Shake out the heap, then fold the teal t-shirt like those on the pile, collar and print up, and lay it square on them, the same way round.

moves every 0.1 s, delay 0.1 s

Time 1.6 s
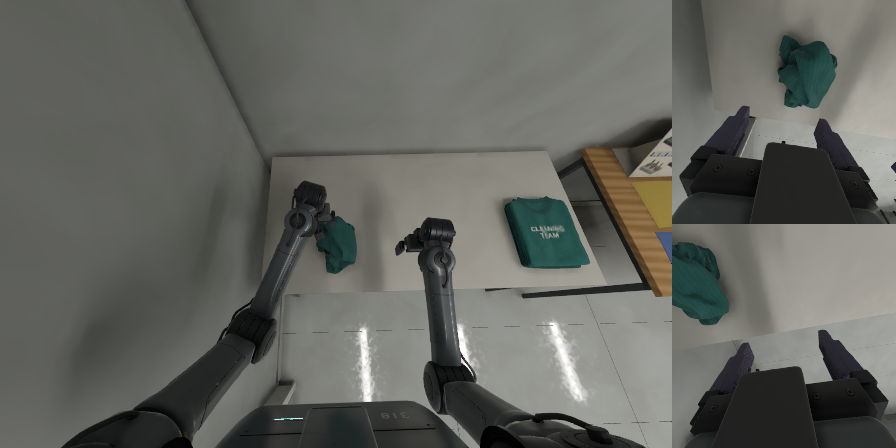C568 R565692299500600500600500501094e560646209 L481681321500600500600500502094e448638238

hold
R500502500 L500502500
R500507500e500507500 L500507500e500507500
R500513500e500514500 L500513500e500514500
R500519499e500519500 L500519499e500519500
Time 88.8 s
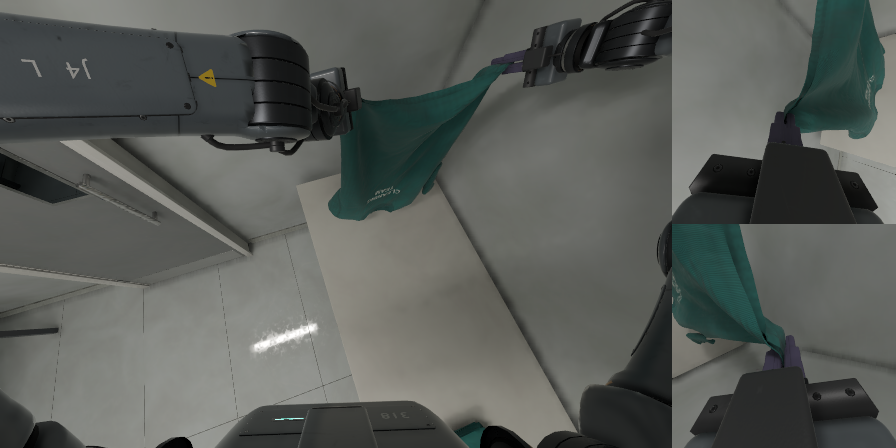C568 R590582381463563568482423562007e621563265 L504579353530555578518577439003e423506269

hold
hold
hold
hold
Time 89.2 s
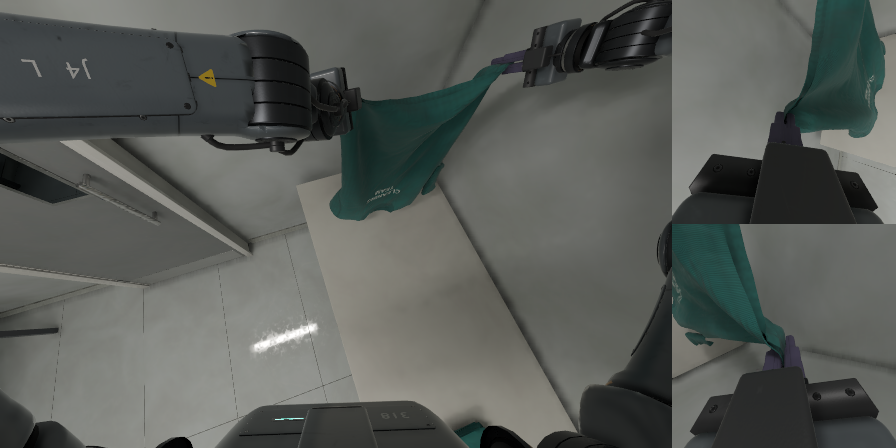C568 R590582381463563568482423562007e621563265 L504579353530555578518577439003e423506269

hold
hold
hold
hold
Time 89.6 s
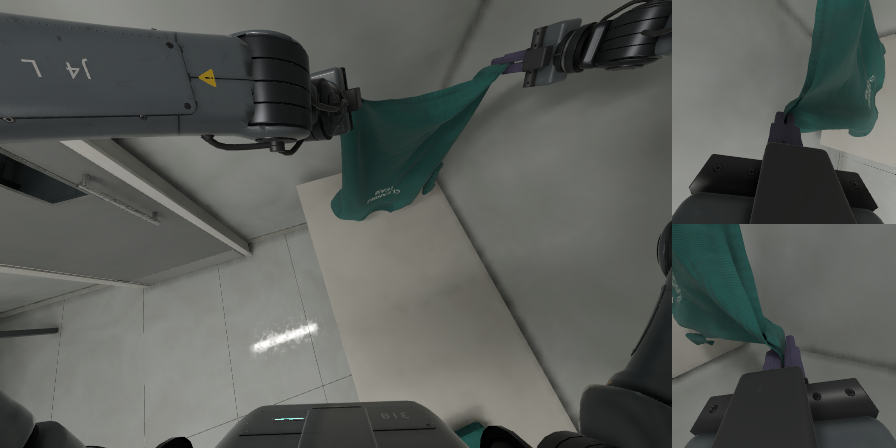C568 R590582381463563568482423562007e621563265 L504579353530555578518577439003e423506269

hold
hold
hold
hold
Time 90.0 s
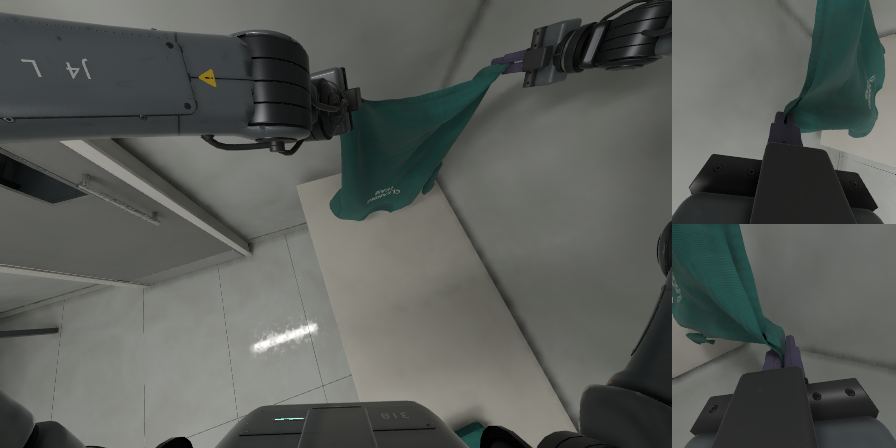C568 R590582381463563568482423562007e621563265 L504579353530555578518577439003e423506269

hold
hold
hold
hold
hold
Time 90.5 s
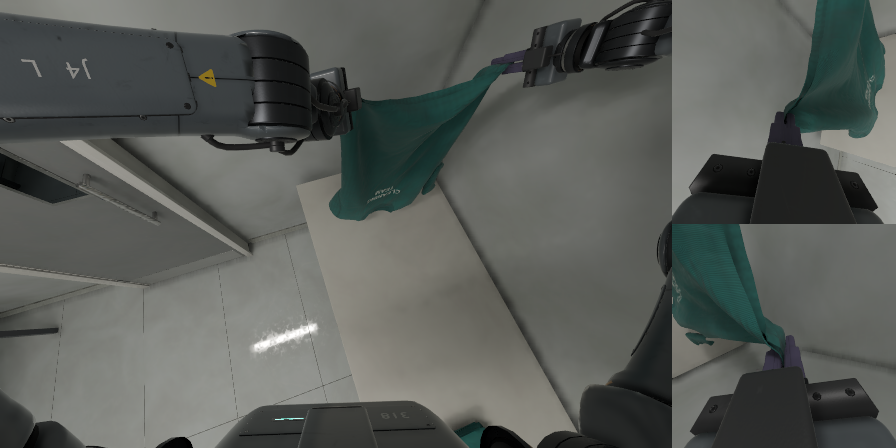C568 R590582381463563568482423562007e621563265 L504579353530555578518577439003e423506269

hold
hold
hold
hold
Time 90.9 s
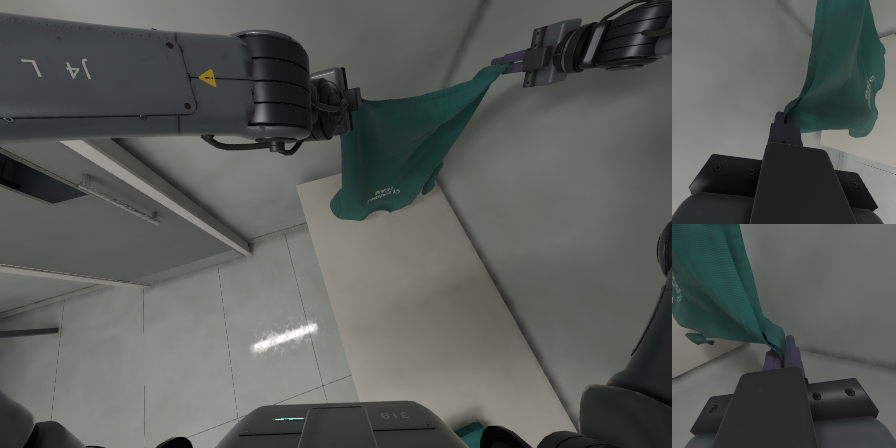C568 R590582381463563568482423562007e621563265 L504579353530555578518577439003e423506269

R498507501 L499507500
R497515503500499500500 L498515499
R496524502 L497524498500499500500
R497529501500498500500 L498530496e506510509
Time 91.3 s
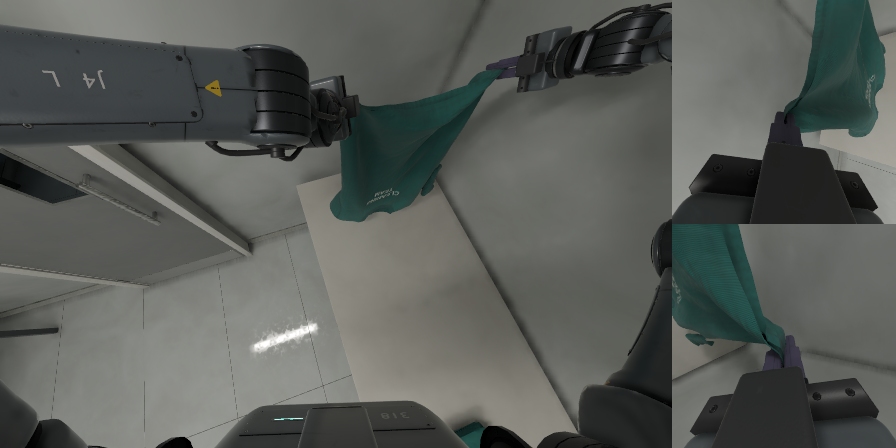C568 R589586381462563568482423562007e620565265 L504584353530555578519577439003e423508270

R500532495500499500500 L500532491499499500500
R503530488499501499500 L503529486498498500500
R507526481 L506526480
R509522477 L508523477499499501500
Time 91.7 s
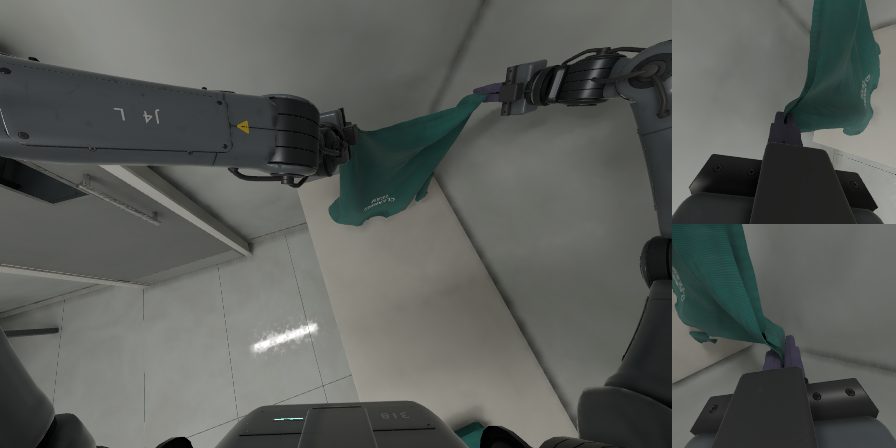C568 R589600378463565567481424563007e623571261 L504597348528557578520576438003e426512274

R509521474499501499500 L508521475499499501500e516503503
R509520474 L508520475498499500500e517502503
R509521476499501499500 L507522476498499500500
R508524477499501498500 L507524477498499500500
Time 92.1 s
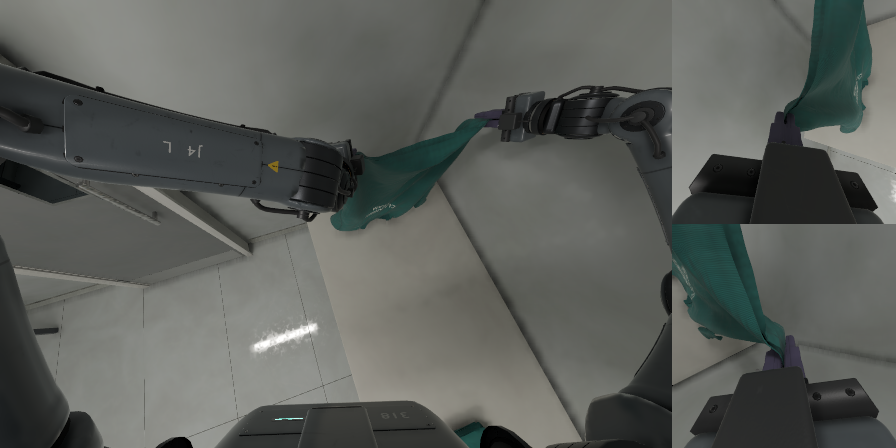C568 R593609367465566567481425564007e630575250 L507607337526558577520575436003e432515276

R507526477 L507525478
R507526478499500499500 L507525478498499500500e521511505
R508526479498501498500 L507526479498499500500
R507527480498501498500 L506526480
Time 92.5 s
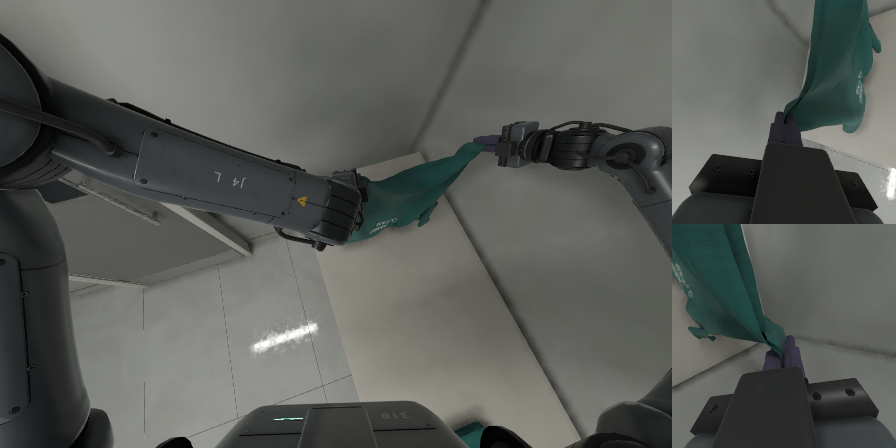C568 R596621357467568566480427565007e635576240 L510618327525561575520573435003e440519279

R507527480499501498500 L506527480498500500500
R507527480499501498500 L506527480498499500500e521516505
R507527480498501498500 L506527480498499500500
R507528480 L506528480498499500500e514526508
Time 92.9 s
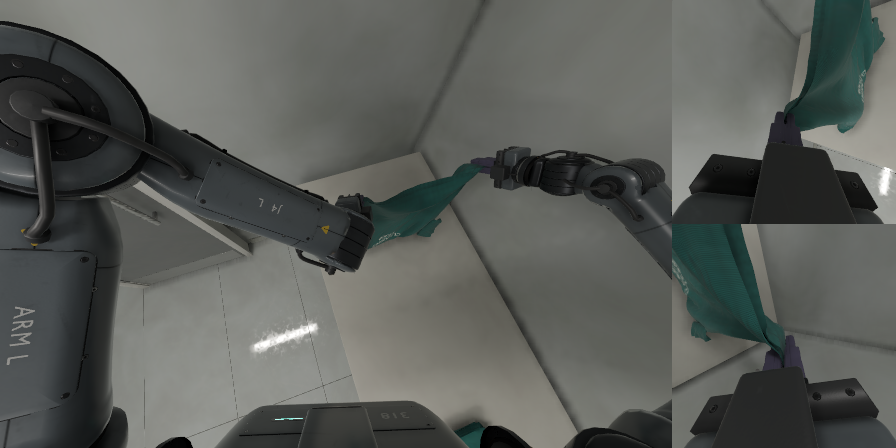C568 R599633348470570565479429567007e638575232 L513630318525562574521571433003e448526282

R507528481499501499500 L506527481498499500500e507535511
R507528481499502498500 L507527481498500500500e504539511
R507528481499502498500 L506528482498500500500e501542510
R506528481498501498500 L505529482e500545508
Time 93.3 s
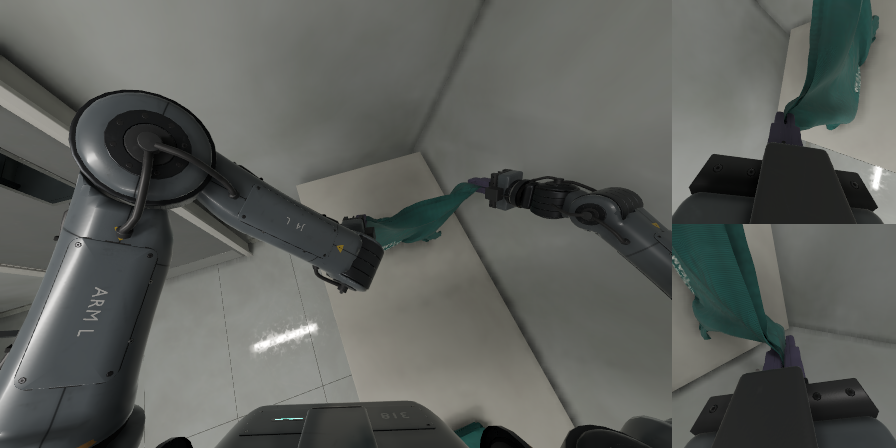C568 R602645340474572564479431569007e640574226 L516642310524565572521569431003e453540286

R506528482498501498500 L506528481498499499500e506538504
R506528483499501498500 L506528482e506537500
R506529482499501498500 L505529483498500500500e502538500
R506529482499501498500 L505529483498500500500e503535499
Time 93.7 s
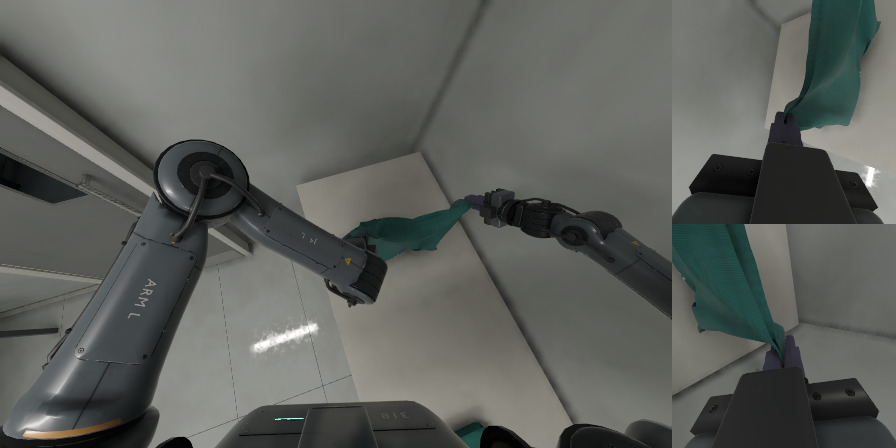C568 R605658332477574563478433571007e641574223 L518655302524566571522567429003e454558288

R507530483499501498500 L505529483498500500500e501536497
R507529484499501499500 L505529483e497541494
R505528485498501499500 L504527485498499500500e494539494
R504524488499501498500 L504524487e495532494
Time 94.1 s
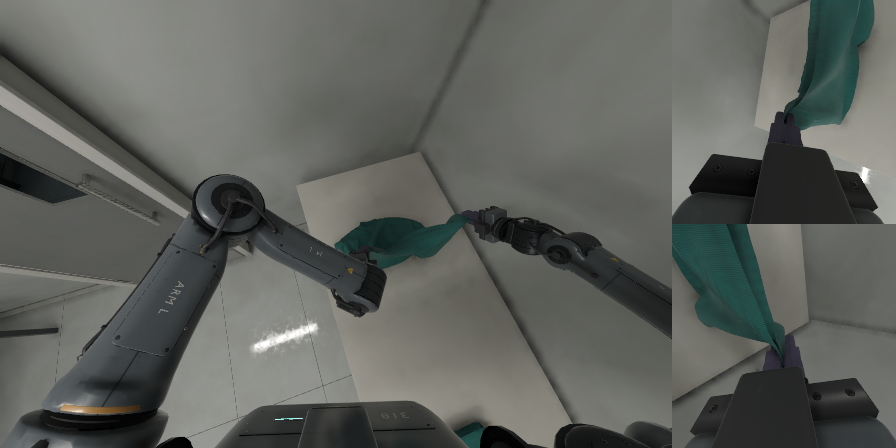C568 R607671324479576562478434572007e641576221 L520667294523568569522566428003e454575287

R503518491499501499500 L503518491e496522496
R502512494 L502512494499500499500e496513496
R501506497 L501505498
R500502499500500499500 L500502499
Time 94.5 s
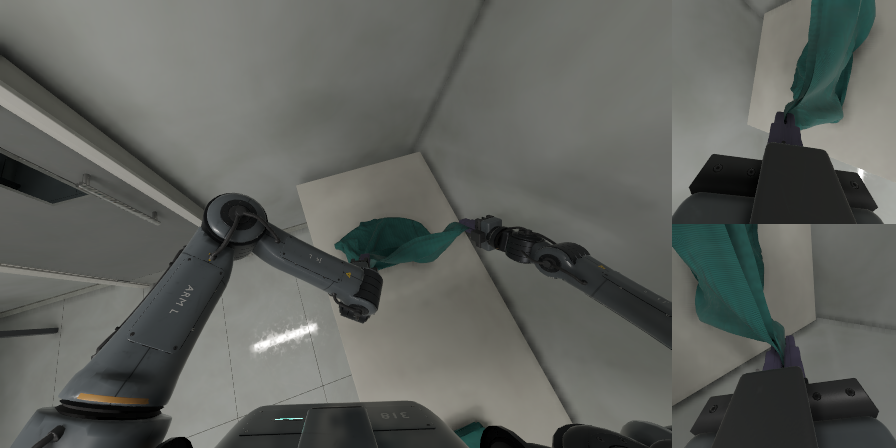C568 R609678321481577561478436573007e641578221 L521674291523569568523564427003e453586284

hold
hold
hold
hold
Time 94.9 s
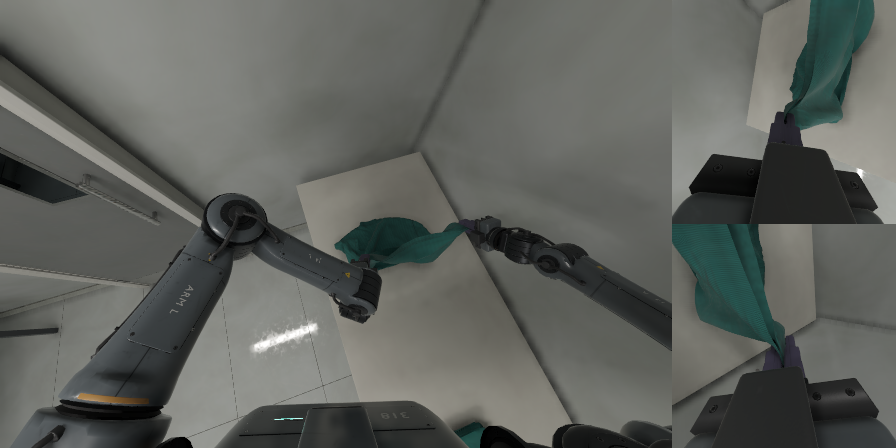C568 R608678321481577561477436573007e641578221 L521675291524569568523564427003e452586284

hold
R500500501
hold
hold
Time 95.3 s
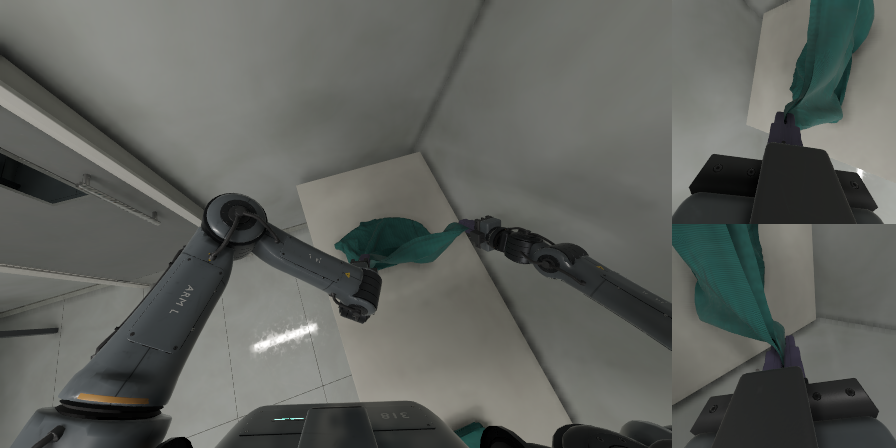C568 R608678321481577562477436573007e640578221 L521675291524569568523564427003e452586284

hold
hold
B495498500
B485495501
B473492501
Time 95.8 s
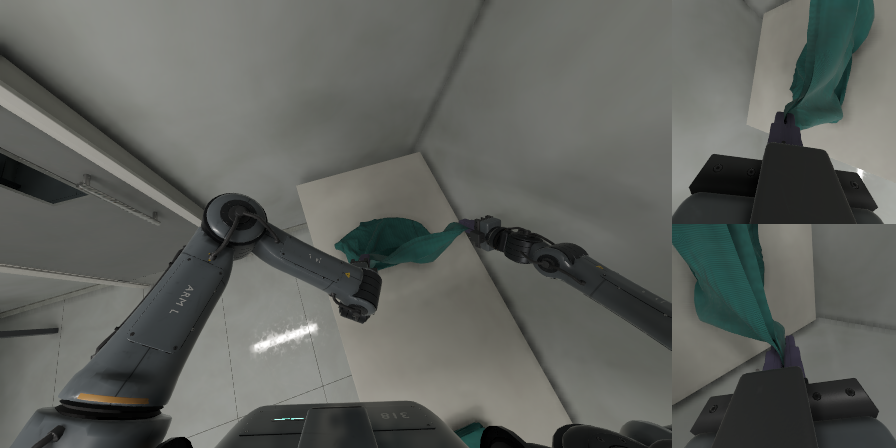C568 R608678321481576562477436573007e641578221 L521675291524569568523564427003e452586284

L500500498 B461489500
B452486500
B445484500
B441483500
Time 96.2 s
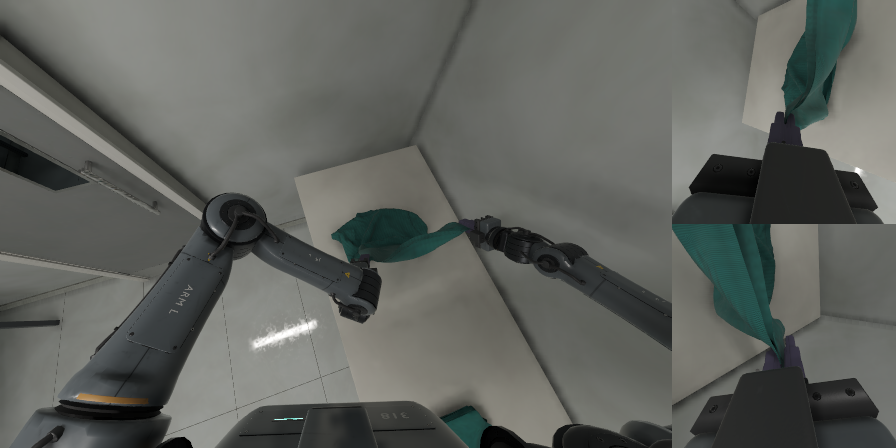C568 R608678321481577561477436573007e640578221 L521675291524569568523564427003e452586284

R500500499 B440482500
B442482501
B446484501
B453486500
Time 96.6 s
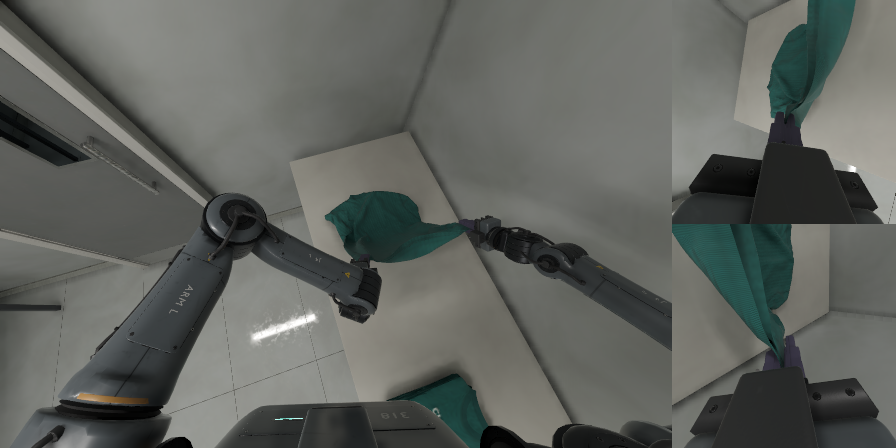C568 R609678321482577561477436573007e640578221 L521675291524569568523564427003e452586284

B462489500
B473492500
B486496500
hold
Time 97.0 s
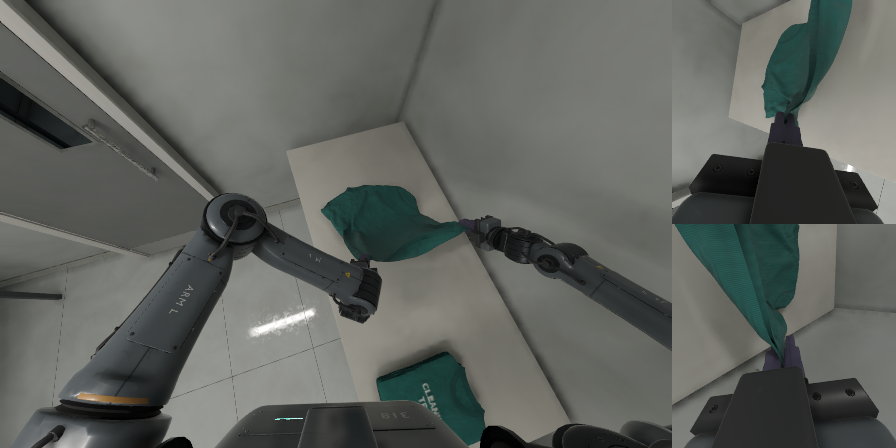C568 R609678320481577561477436573007e640578221 L521675290523569568523564427003e452586284

hold
hold
hold
hold
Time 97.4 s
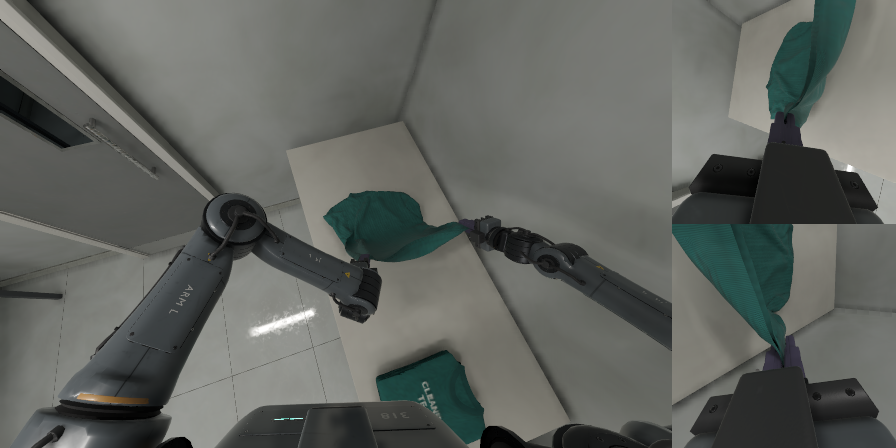C568 R608678321481577562477436573007e641578221 L521675291524569568523564427003e452586284

hold
hold
hold
hold
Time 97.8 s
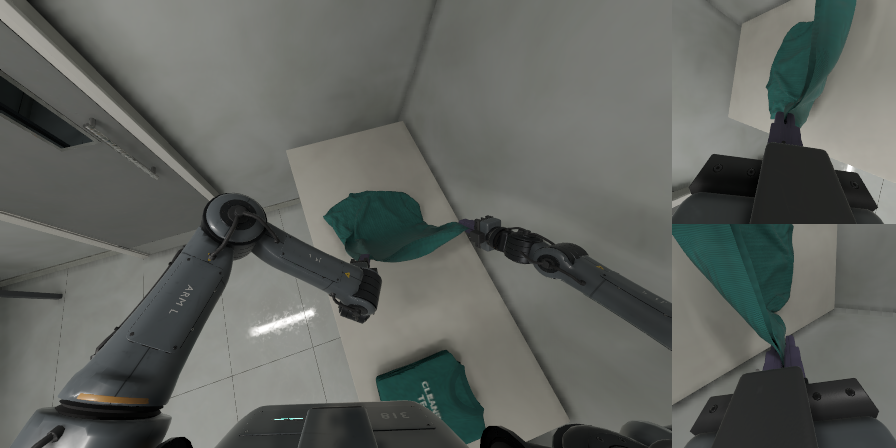C568 R608678321481577562477436573007e641578221 L521675291524569568523564427003e452586284

R500499500
Re501501499 Le499503500
hold
Re501502498 L500499500e497508500
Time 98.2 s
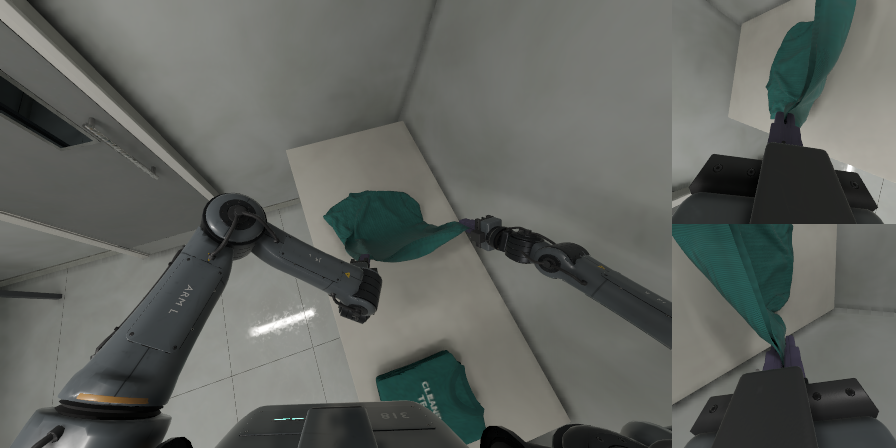C568 R608677321481577562477436573007e641578221 L521674291524569568523564427003e452585284

Re502503498 Le497510500
Re502504498 Le497512500
Re502503497 Le497512500
Re502504497 Le498513500
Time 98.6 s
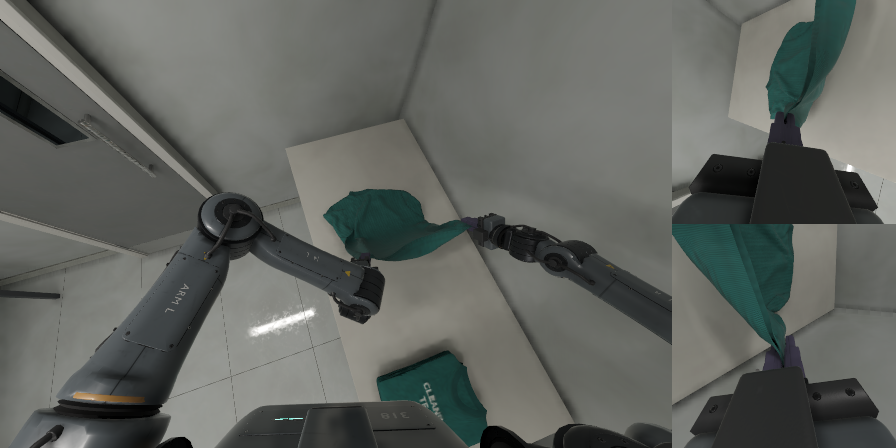C568 R608673321482577562477436573007e641575220 L521670291524569568523564427003e451585285

Re502505497 Le499514500
R500499500e502505496 Le499515500
Re502506496 Le502511501
Re502507496 L501499500e512496504
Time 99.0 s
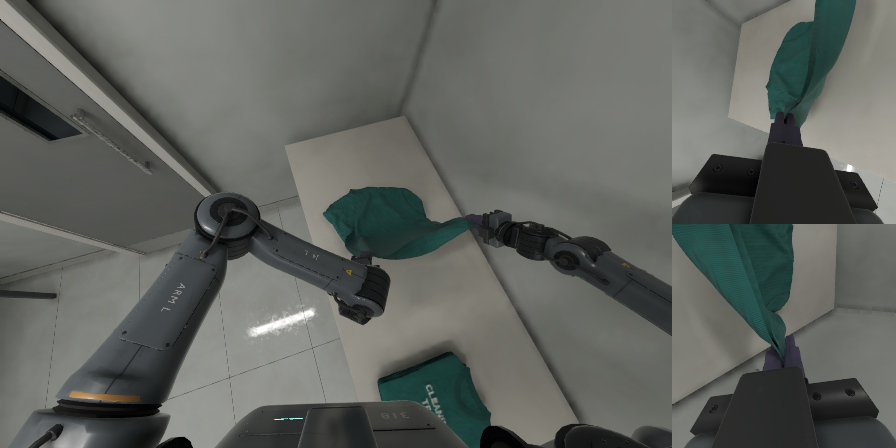C568 R609666321482577562477436573007e642571218 L521663291524569568523564427003e450585285

Re502508496 Le521481505
Re502508495 Le520479503
Re501508495 Le516483501
Re501508496 L499500500e512486500
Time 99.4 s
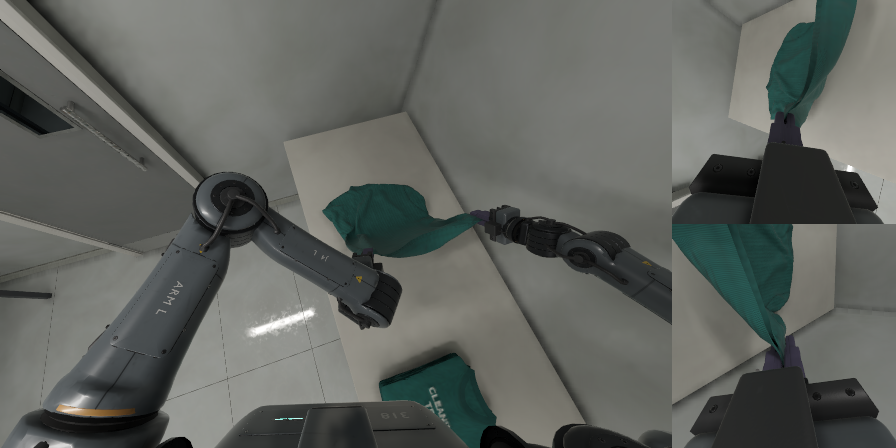C568 R609659321482577562477436573007e643567216 L521655291524569568523564427003e457572286

Re501509496 Le509489499
Re501510495 Le507492499
Re501511494 Le505495498
Re501512494 Le503496498
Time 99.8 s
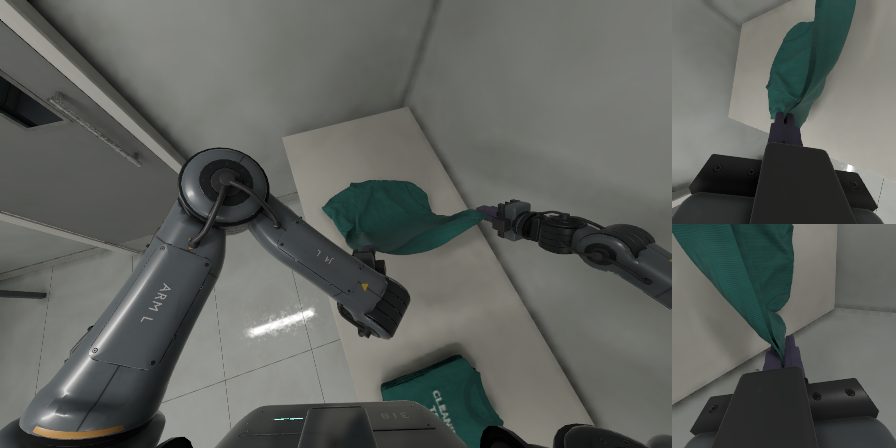C568 R608650321481577562477436573007e643561215 L521647291524569568523564427003e461558286

Re500512495 Le502497497
Re500512495 Le501498497
Re500512495 Le500499497
Re500512496 Le498500497
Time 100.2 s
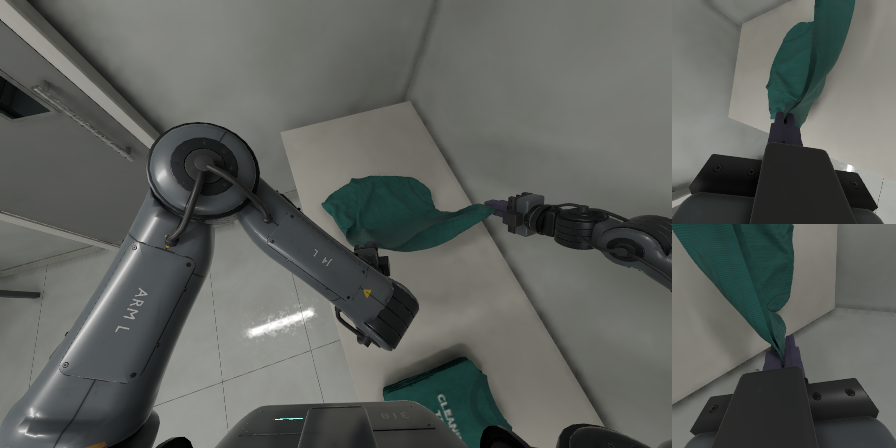C568 R608640321481577562477436573007e643557212 L521637291524569568523564427003e462548285

Re500512496 Le498501497
Re500512496 Le498501497
Re500511497 Le497501497
R500501500e500510497 Le497502497
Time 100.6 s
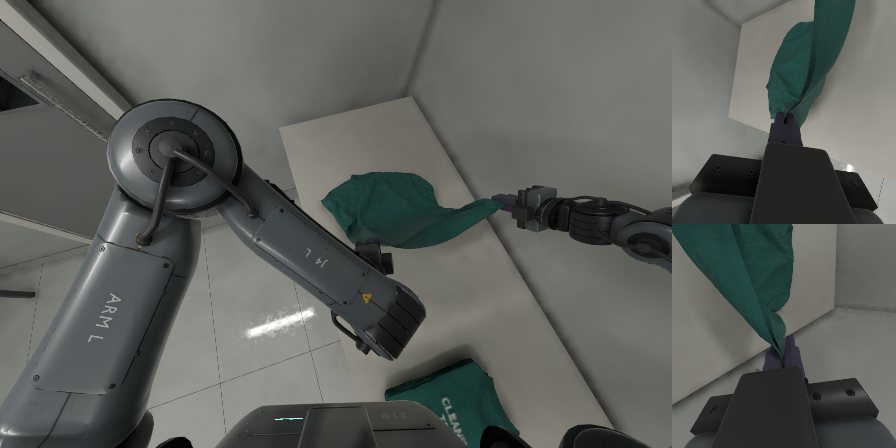C568 R608633321481577562477436573007e643555210 L521629291524569568523564427003e461540284

Re500510497 L500501500e497502497
Re500509498 Le497502497
Re500509498 Le497502498
Re500508498 Le497502498
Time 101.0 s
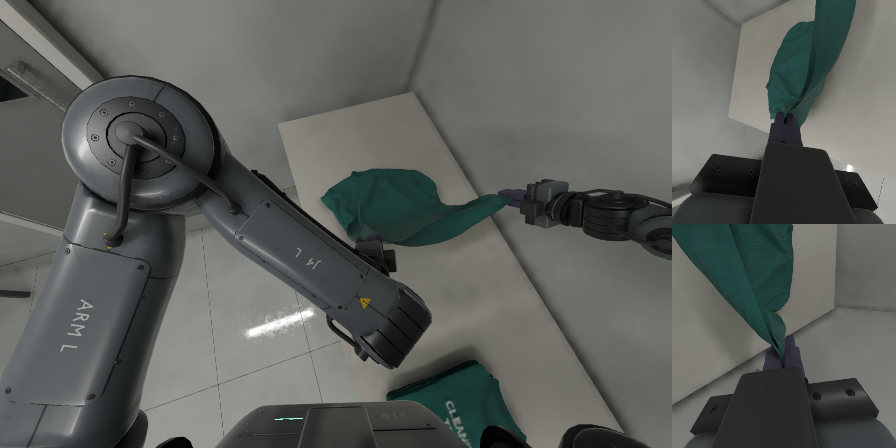C568 R608626321482577562477436573007e643553209 L521623291524569568523564427003e460534282

hold
Re500505499 Le498501499
hold
Re500504499 L500501500e499502499
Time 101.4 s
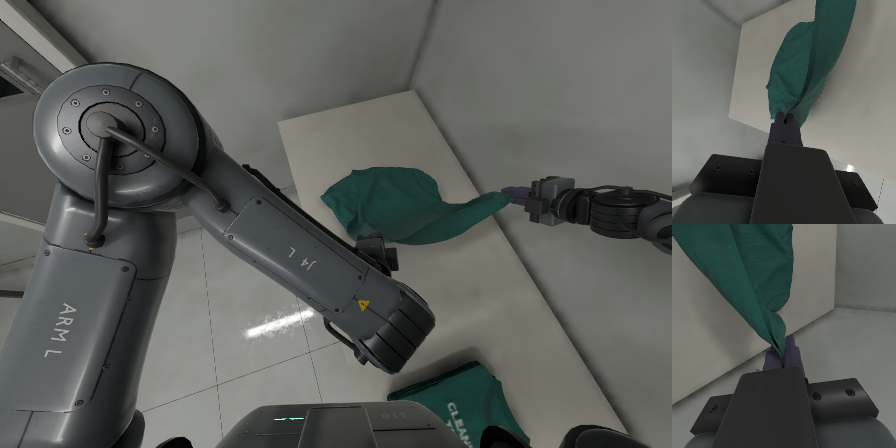C568 R608623321481577562477436573007e643552208 L521620291524569568523564427003e459532282

hold
hold
hold
hold
R500501500
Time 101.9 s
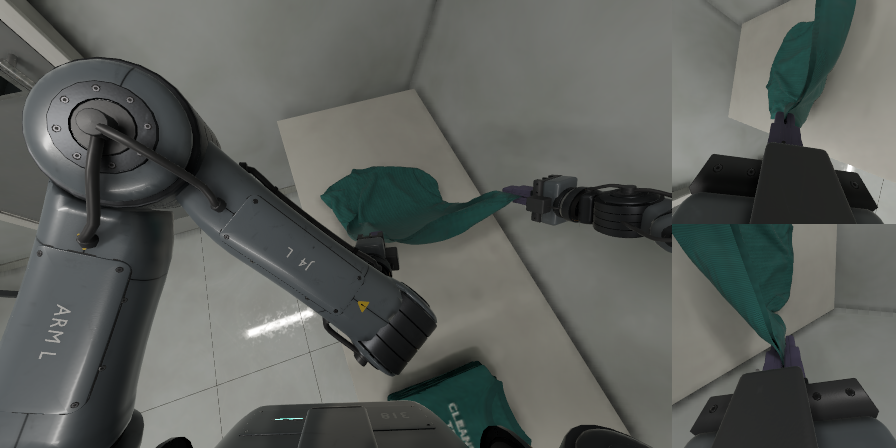C568 R608623321481577562477436573007e643552208 L521619291523569568523564427003e459531281

hold
R500501501 L500500501
R500500502 L499500502 B498500500
R499500503 L499500503 B497499500
R498500503 L499501503 B496499500
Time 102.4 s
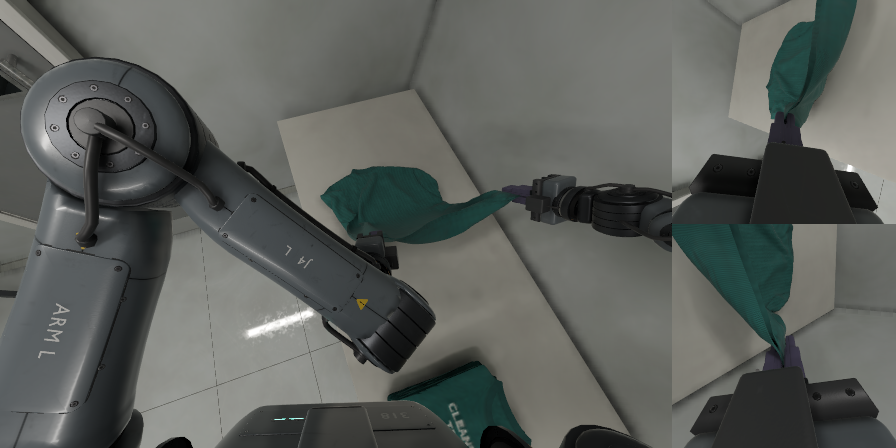C568 R608623321481577562477436573007e643553209 L521619291524569568523564427003e458532282

R498500505 L499500505 B495498500
R498500506 L498500506 B494498500
R498500507 L498500507 B493498500
R498500508 L498500508 B492498500
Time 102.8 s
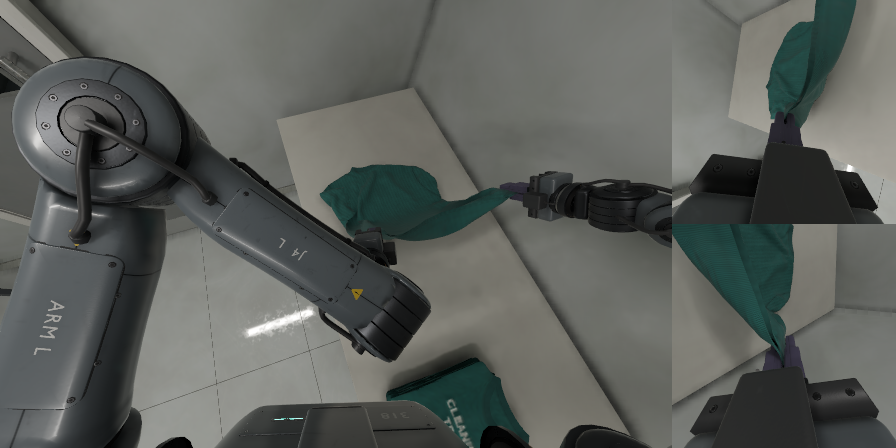C568 R608623324481577561477436573007e643555211 L520620294524569568523564427003e456532283

R497500509 L497500509 B492498500
R497500509 L497500509 B491497500
R497500511 L497500510 B490497500
R497500511 L497500510 B489497500
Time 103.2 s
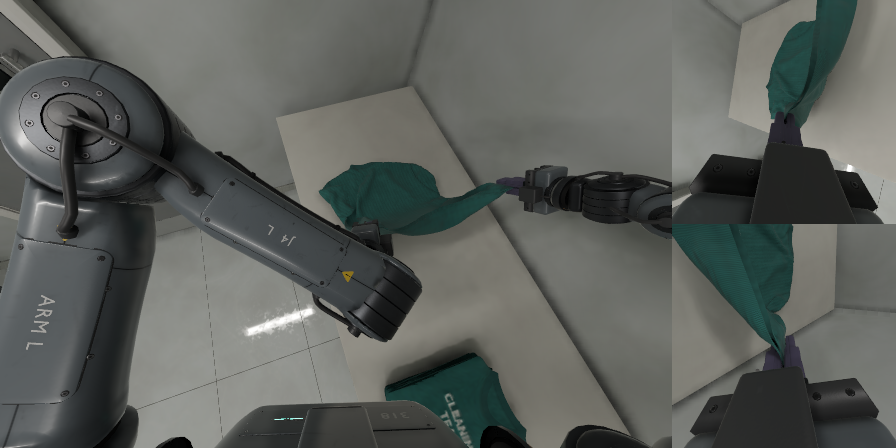C568 R606623328481577561477436573007e643559215 L519619298523569568523564427003e452533284

R496500511 L496500512 B488497500
R496500512 L496500513 B487496500
R496500513 L496500513 B487496500
R496500514 L496500513 B486496500
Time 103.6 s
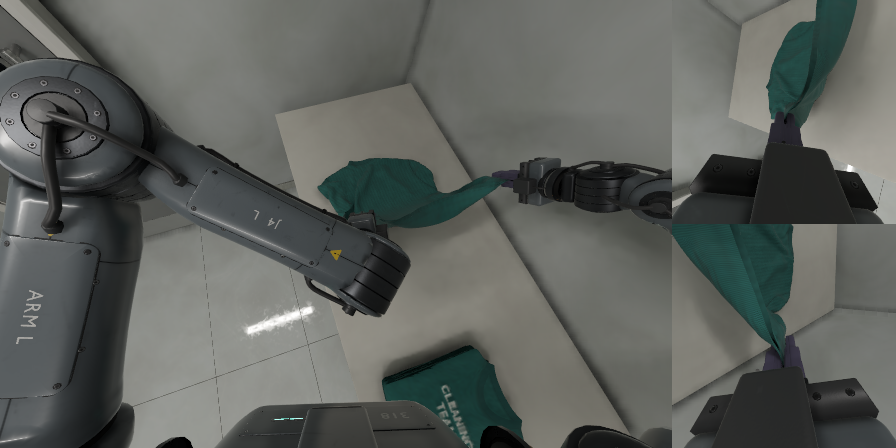C568 R605623333481577561477436573007e642565220 L518619303523569568523564427003e446534286

R495500514 L495500514 B486496500
R496501514 L495500514 B486496500
R496500515 L495500515 B485496500
R494499516 L495500516e488499500 B484495500
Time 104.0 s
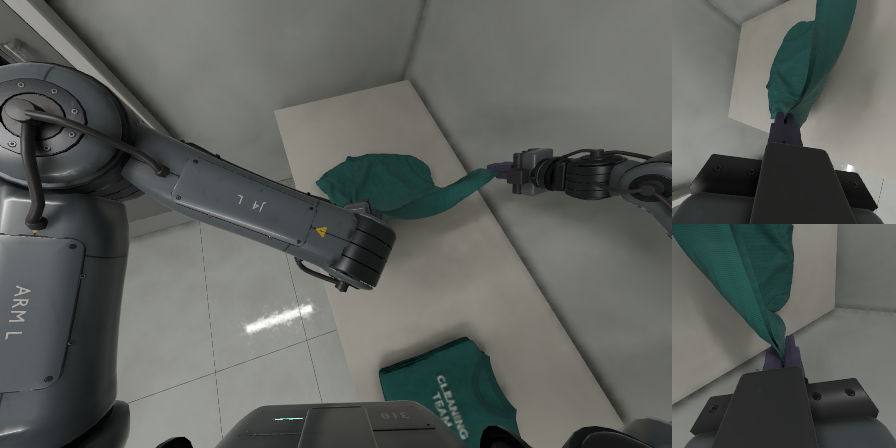C568 R603623340481577561477436573007e641570227 L516620310523569568523564427003e440535287

R495500515 L495500515 B484495500
R496499516 L495499516 B484495500
R495500516 L495500516 B484496500
R494500516 L495500516 B484496500
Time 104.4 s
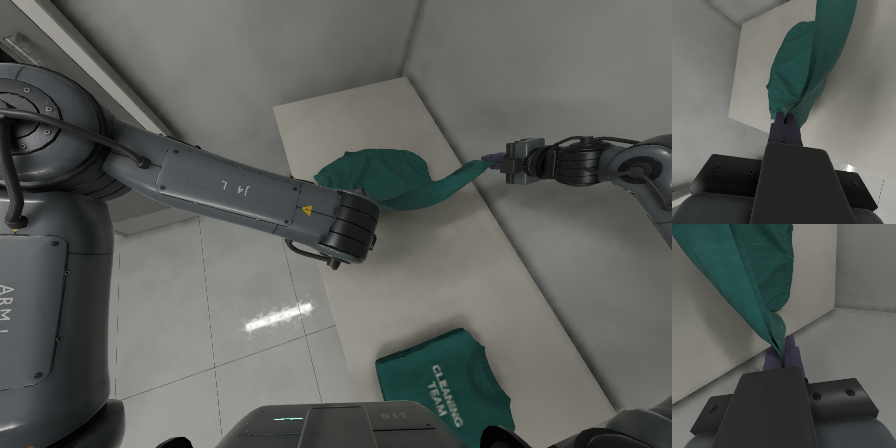C568 R601623347481577562477436573007e638575234 L513619317523569568523564427003e435535287

R495500516 L495500516 B484495500
R495500516 L495500516 B484495500
R495500516 L495500516 B484495500
R495500516 L494500515 B484495500
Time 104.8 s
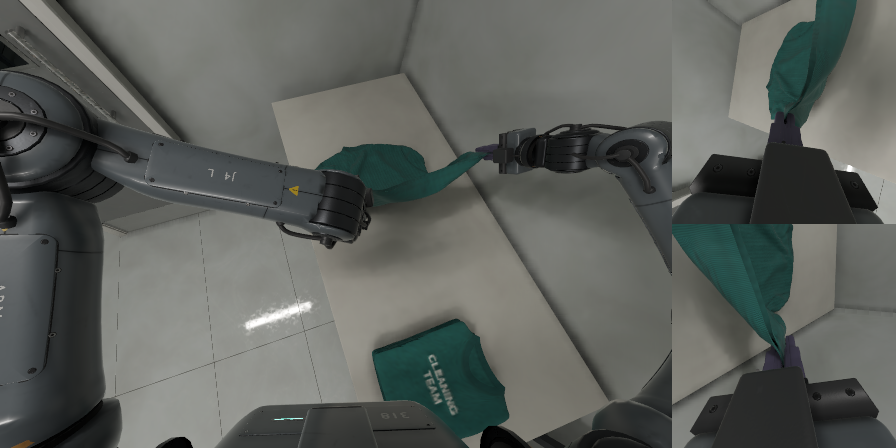C568 R598623354481577561477436573007e634579241 L511620324523569568523564427003e430537287

R495500516 L494500516 B484496500
R495500515 L496500516 B484496500
R494500515 L495500515e494499499 B484496500
R496499515 L495499514 B485495500
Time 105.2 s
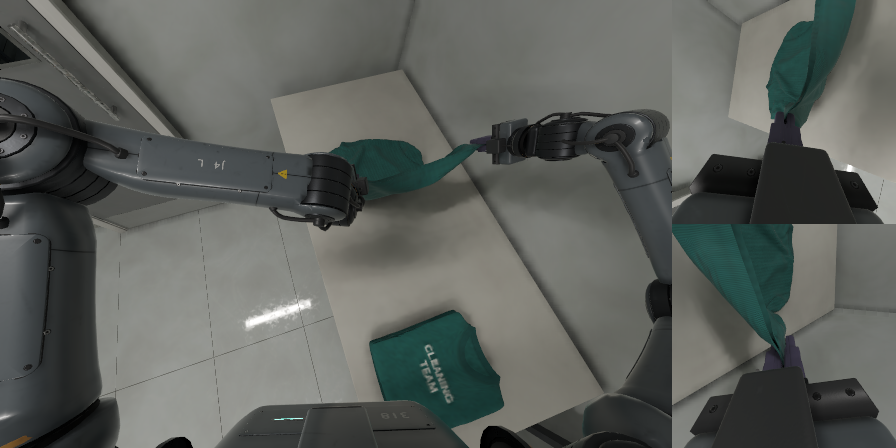C568 R596623361481577561477436573007e630581248 L509620331523569568523564427003e426538287

R497500514 L496499514 B486495500
R496500514 L496500514 B486496501
R495500513 L496500513 B487497500
R495500512 L495500513 B487497500
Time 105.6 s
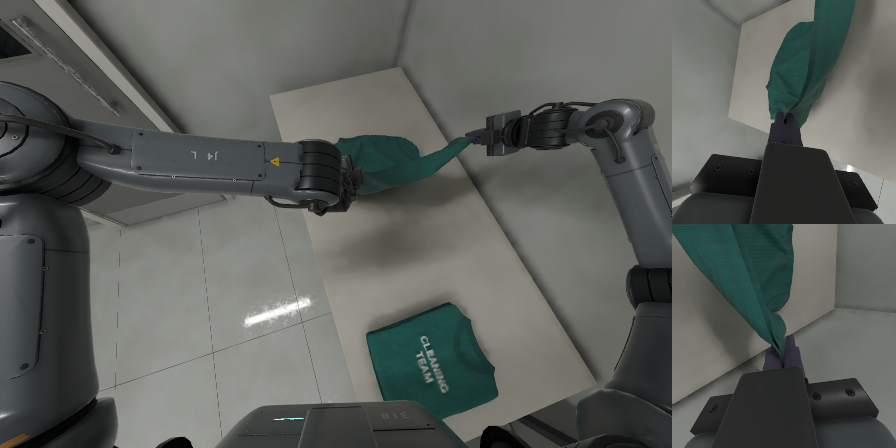C568 R594623367481577561477436573007e626582254 L507620337523569568523564427003e423538287

R496499512 L496500513 B488496500
R497499512 L496500511 B489496500
R497500511 L497500510 B489497500
R497500510 L497499510 B490497500
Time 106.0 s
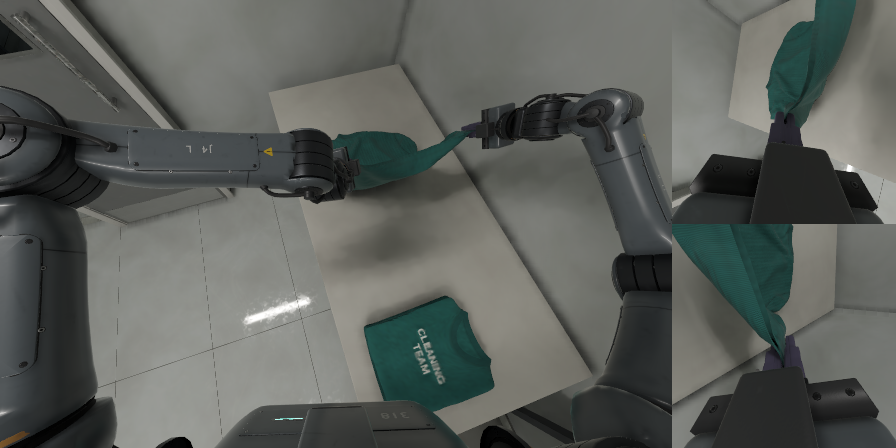C568 R593623372481577561477436573007e623582259 L506620342524569568523564427003e421539287

R497500508 L497500508 B491497500
R498499508 L498500508e499498499 B492498500
R498500508 L498500508 B493498500
R498501506 L497499506 B493498500
